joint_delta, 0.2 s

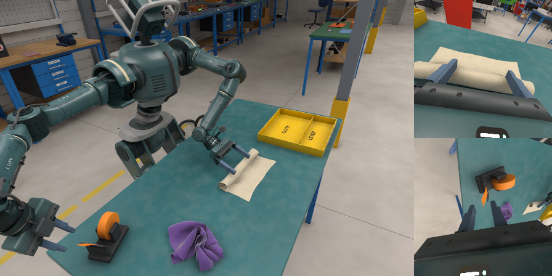R joints 71 89 -74 50 -66 100 -54, 312 -654 165, 7 42 -90, -31 87 38, 34. L joints 88 -9 -138 97 -163 87 140, 487 -37 45, 93 -4 -36, -4 -100 0, 110. Torso joints 414. Base. Camera 846 -793 693, -48 70 -53, 84 54 -5

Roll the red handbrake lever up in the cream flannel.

R500499500498499500500500 L488498494473494483498500 B500500500
